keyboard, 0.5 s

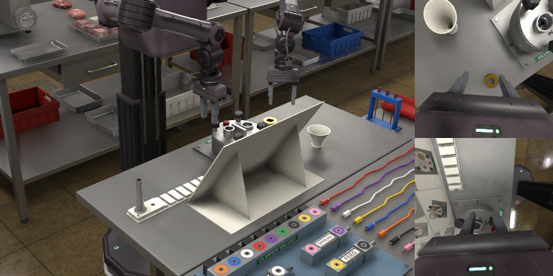R 18 854 1683, 1 100 0, -68 1 74, 38. L 281 898 1899, 0 98 -22, -100 0 1, 70. Base. Camera 1013, 1 49 87, 100 -1 0

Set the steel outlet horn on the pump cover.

R> a80 f3 s131 L> a18 f29 w19 k9 q45 l4
